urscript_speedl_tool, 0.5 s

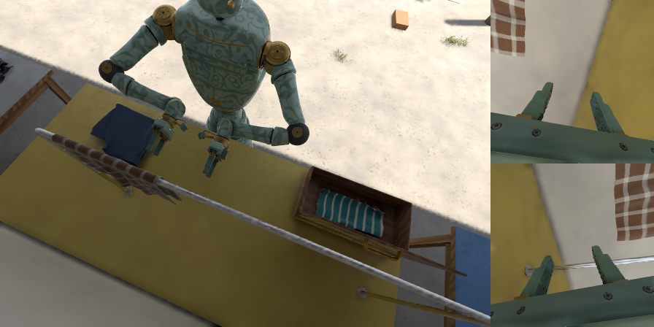R -324 835 412, -35 16 -92, -6 -99 -15, 60. L -98 840 320, -35 17 -92, 7 99 16, 59. Base. Camera 1073, 6 92 40, 100 -6 0

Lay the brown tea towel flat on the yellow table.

speedl(in_tool([-0.024, 0.060, 0.046, -0.61, 0.00, 0.00]), a=5) # right
rq_move(115) # right
speedl(in_tool([0.022, -0.060, 0.044, 0.62, -0.01, 0.00]), a=5) # left
rq_move(118) # left
set_base([0.000, 0.000, 0.000])
